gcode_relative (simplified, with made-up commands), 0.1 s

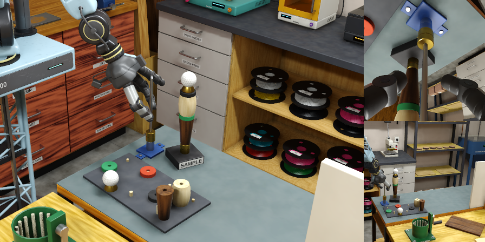R 590 145 1026, 44 30 -85, -57 82 0, 44, tips 0 -35 176, 30 125 156, 0 32 178, -30 124 157. Base. Camera 1508 -875 1760, -54 69 -49, 77 63 4

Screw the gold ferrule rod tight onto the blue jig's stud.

G91 G1 X-0.1 Y-0.3 Z-4.6 A0.2 B0.1 C2.6 S44.0
